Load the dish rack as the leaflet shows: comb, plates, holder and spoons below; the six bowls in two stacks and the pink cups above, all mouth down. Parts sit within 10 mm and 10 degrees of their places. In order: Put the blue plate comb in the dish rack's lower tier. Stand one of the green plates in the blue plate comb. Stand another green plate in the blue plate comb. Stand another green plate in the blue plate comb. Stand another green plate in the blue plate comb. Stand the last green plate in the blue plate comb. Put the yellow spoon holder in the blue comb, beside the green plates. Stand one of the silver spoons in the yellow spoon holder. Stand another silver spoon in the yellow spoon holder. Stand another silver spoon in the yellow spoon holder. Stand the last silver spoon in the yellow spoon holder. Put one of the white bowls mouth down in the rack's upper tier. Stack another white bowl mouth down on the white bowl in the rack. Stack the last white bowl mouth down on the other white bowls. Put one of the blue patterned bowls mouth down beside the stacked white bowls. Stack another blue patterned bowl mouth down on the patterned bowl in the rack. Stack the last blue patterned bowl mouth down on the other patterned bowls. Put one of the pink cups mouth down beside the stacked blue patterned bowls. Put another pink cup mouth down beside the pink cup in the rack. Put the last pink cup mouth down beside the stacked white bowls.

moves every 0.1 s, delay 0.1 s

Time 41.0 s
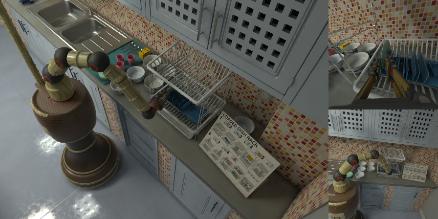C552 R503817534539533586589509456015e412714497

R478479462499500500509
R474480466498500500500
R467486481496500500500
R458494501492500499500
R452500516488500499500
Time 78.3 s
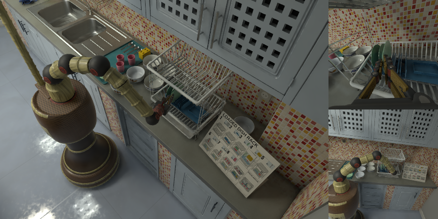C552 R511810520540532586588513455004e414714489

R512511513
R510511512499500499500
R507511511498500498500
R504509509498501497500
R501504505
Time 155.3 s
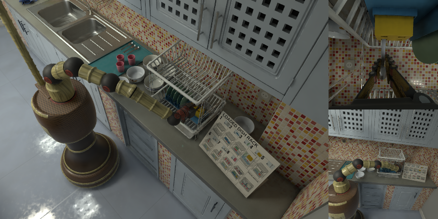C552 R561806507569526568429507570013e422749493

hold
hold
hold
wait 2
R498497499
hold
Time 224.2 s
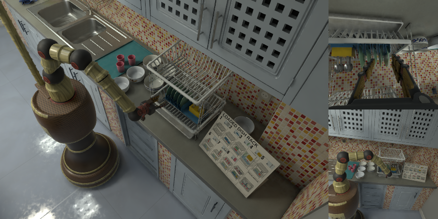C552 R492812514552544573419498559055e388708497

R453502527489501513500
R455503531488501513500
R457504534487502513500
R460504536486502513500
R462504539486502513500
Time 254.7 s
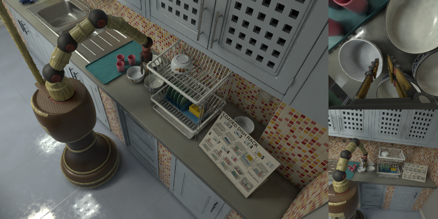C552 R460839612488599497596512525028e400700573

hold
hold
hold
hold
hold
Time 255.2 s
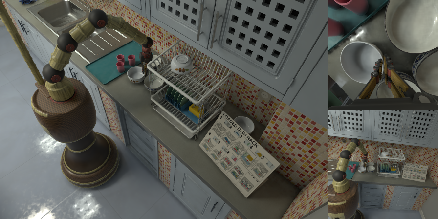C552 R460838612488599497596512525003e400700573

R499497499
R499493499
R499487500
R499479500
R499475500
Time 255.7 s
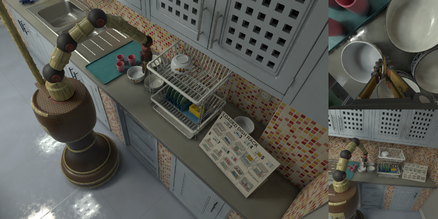C552 R460835612489599497596512525003e399699572

R499477499
R499483499
R499490500
hold
hold
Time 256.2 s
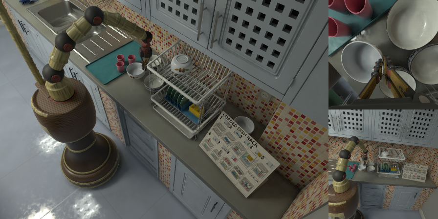C552 R460827612488599497596512525003e396694571

hold
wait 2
R499497499
R498497498
hold
hold
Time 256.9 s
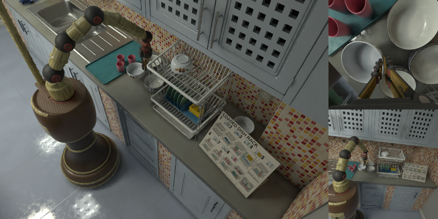C552 R459827612488599497596512525003e396694571

hold
R500487493501499497500
R500474486503498494500
R500459478506497492500
R500452473506496490500
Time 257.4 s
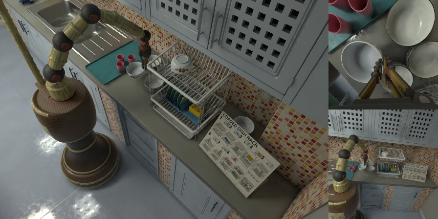C552 R460821608494600500596505527003e393689567

R503448472506496489500
R503449473506497490500
R505448475506497491500
R505447476506497491500
R506446477506497491500
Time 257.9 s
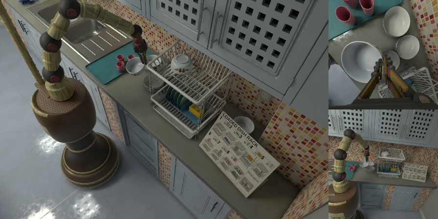C552 R462794594514598513593483532003e374671550

R506446478505498492500
R508445479504499493500
R510445480504499493500
R511446481504500494500
R511446480504500495500
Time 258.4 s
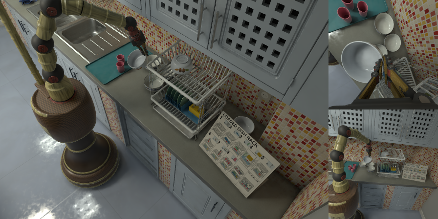C552 R466766582527594523588466533003e357661539

R512446479503501495500
R512447478503501495500
R513448476503502495500
R514450474503502495500
R517452471503502494500
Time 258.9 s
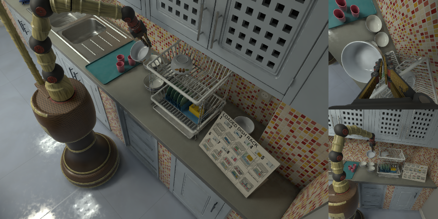C552 R473738570536589528586457528003e348658533

R519455469503503493500
R521458466504503492500
R523462464504502490500
R528468463504501488500
R532473462504501487500
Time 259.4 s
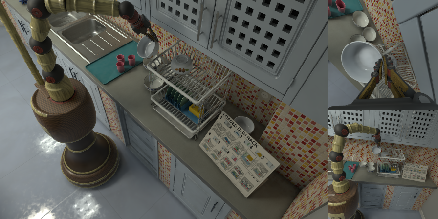C552 R485717553549581533579443522003e347657529

R537480463505501485500
R540487464506500483500
R543495468507499482500
R544501471507499481500
R546506475506499481500
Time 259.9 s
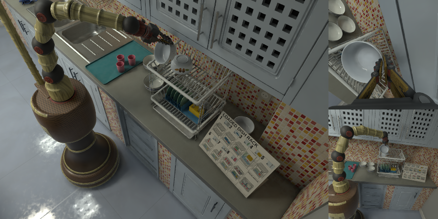C552 R507710535569560541560421515003e356660524

R546510479506498481500
R546514482506497480500
R547517484507497480500
R547519486507497480500
R547520488507497481500
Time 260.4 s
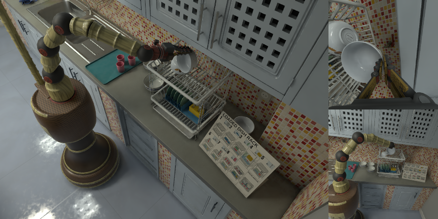C552 R533717524581529551529405507003e376671515

R547521490507496481500
R545520492506496481500
R537518493505497484500
R526513496505498487500
R512505500
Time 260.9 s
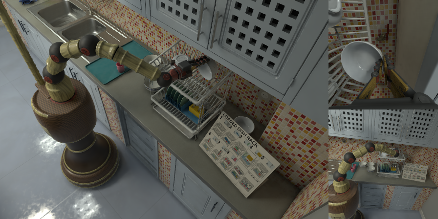C552 R558728518582498558499400499003e402695506

R501500502
R496496503500500499500
hold
hold
hold
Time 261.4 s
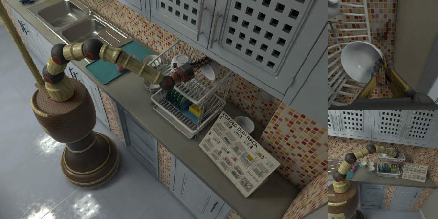C552 R559729518581494558495400497003e406700505

hold
hold
R497497501
hold
hold
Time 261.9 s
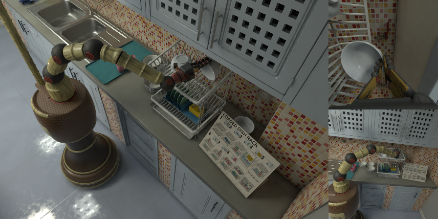C552 R560729518581494558495400497003e407701505

hold
R502500502
R506502503500501500500
R505506503500501501500
R500508501499501502500
R497509500498501502500
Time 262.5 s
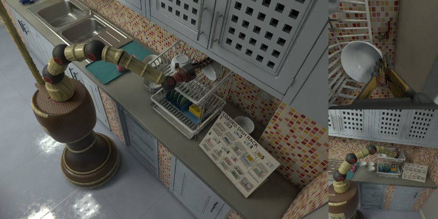C552 R562731519582495557496400497003e409702505

R497508500498500502500
R497505500
hold
hold
hold
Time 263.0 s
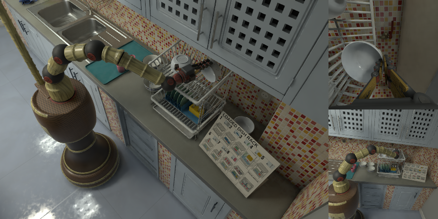C552 R562734519582497557497400499003e409703505

R499505500
R499506501499500502511
R499506501
hold
hold
hold
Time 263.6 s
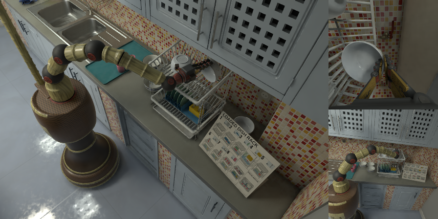C552 R562734520582498557498400499009e409703505

hold
R496499499
R491500495498500502500
R486500492497500504500
R483501490496500506500
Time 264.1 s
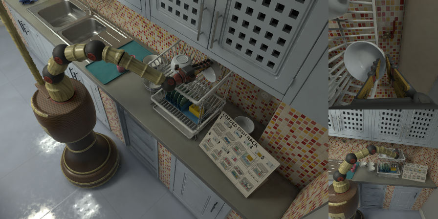C552 R561735519582500557500400500018e408702505

R483502489496500506500
R484503490496500506500
R485504491496500506500
R485503491496500507500
R486502492496500507540
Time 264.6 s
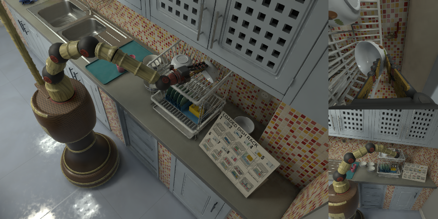C552 R553736513582512556509401507018e402695504

R487503493496500505540
R487503493497500503540
R487505493497500504540
R488504494496499505540
R490504495495499508540
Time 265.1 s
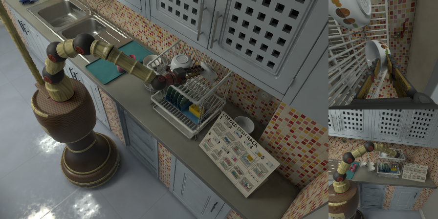C552 R547740509580523555519403513027e398691503

R492507496493500510540
R494508498492500511540
R496509500492500511540
R499510502492500512540
R502510505492500512540
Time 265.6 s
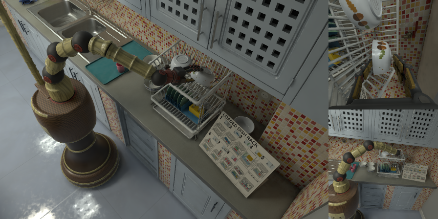C552 R544745508574542552535409524071e397688504

R507509509493500510540
R511509511494500508540
R513509512494500508535
R512509512494500508500
R507505508495500507500
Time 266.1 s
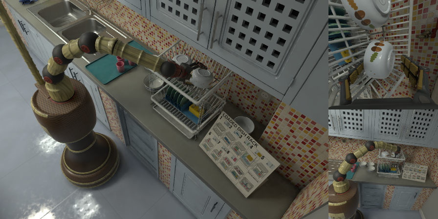C552 R550751512564562545551421535115e404692507

R500501503496500505500
R496498498497501504500
R494498497497501503500
R493497497498500502500
R493496498
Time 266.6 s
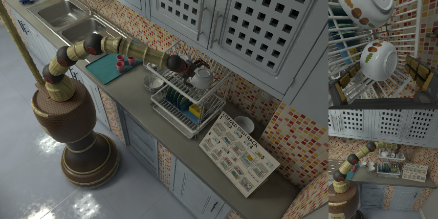C552 R551753514558571540559430540132e409695509

R498496501
R504496504
R508497507
R508498507
hold
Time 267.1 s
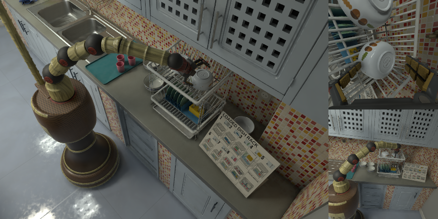C552 R552752515557572540559431541132e410697509

R499498501
hold
hold
R498498500
hold
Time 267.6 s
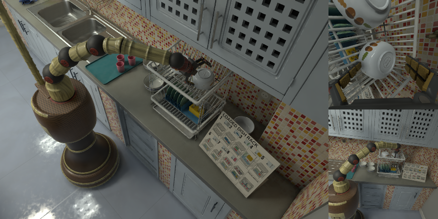C552 R554752516557572540559431541132e411698510

R498497500
R495492498
R491486495
R486479492
R483474490
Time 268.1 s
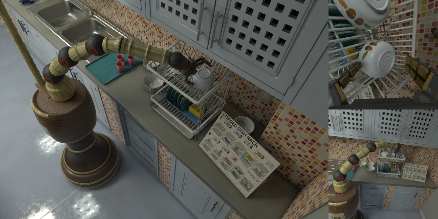C552 R553750515557572540559430541132e410696509

R481469488
R481470487501501501500
R487481490505503502500
R495494495510506503500
R500505499513508505500
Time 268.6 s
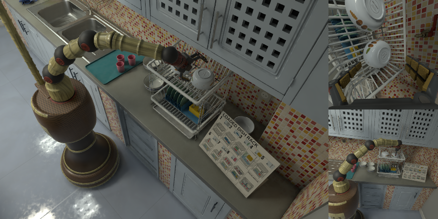C552 R545737509558571540561430537132e403689507

R503507501514510505500
R502505502515510505500
R500502503515510505500
R500500503515510505500
R500500503515510505500
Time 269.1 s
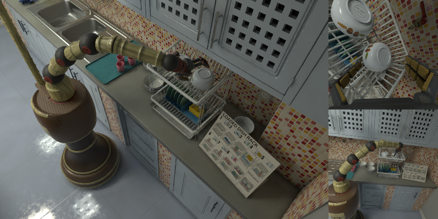C552 R546741509559565548571430508132e405692505

R500501503515510505500
R501500503515510505500
R500498503515511505500
R500498502514511505500
R499497502514510505500
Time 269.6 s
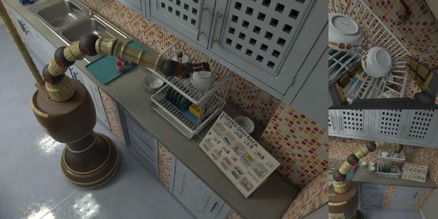C552 R548742511562557554576440475132e404692504

R500498502515510505500
R501500501515510505500
R502500501515510504500
R502500501514510504500
R502500502514510505500
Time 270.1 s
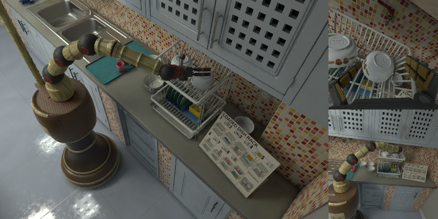C552 R549742511567549556574457449132e403691503

R502499503515510505500
R503499503515511504500
R504499503515511504500
R503500504514509504500
R501499503509505503500
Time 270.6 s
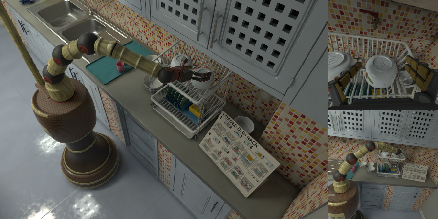C552 R552743513574539554564483425132e402691504

R499498501503502501500
hold
hold
hold
hold
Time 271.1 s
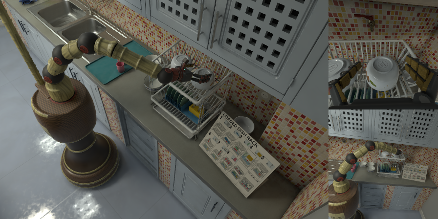C552 R553743513576537554561491421132e402691505

R498497500
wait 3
R500501503499499501500
R504506506498498501500
R508511508498497502500
R510514509498496503500
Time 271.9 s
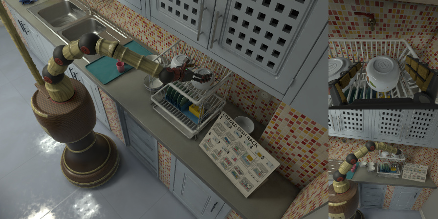C552 R554745515574539554562490422132e404692505

R510514509498496503500
R507513508498497502500
R502512504499498501500
R498510501
R497506500
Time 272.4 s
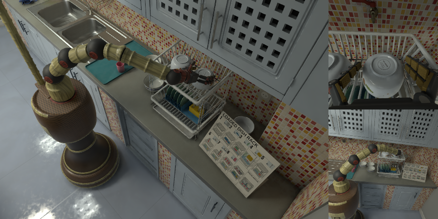C552 R559753519569544557567491426132e411700505

hold
hold
R498498500500500500484
hold
hold
hold
